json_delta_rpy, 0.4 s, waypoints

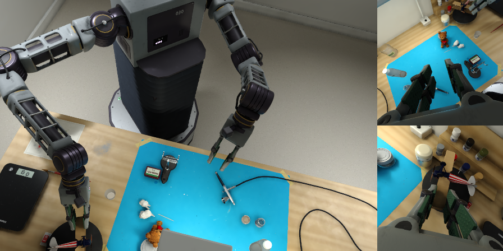R 591 -620 108, 53 -27 -81, -40 -91 5, 26. L 687 -169 272, 24 -53 -82, -90 -44 2, 33. Camera 874 -523 1102, -35 35 -87, 54 83 12

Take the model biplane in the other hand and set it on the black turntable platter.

{"right": {"position": {"x": -1.3, "y": -3.9, "z": -30.2}, "rotation": {"roll": -0.2, "pitch": 0.1, "yaw": -0.1}, "grip": 0.00}, "left": {"position": {"x": 0.1, "y": -0.3, "z": 0.0}, "rotation": {"roll": -0.4, "pitch": 0.0, "yaw": -0.3}}}
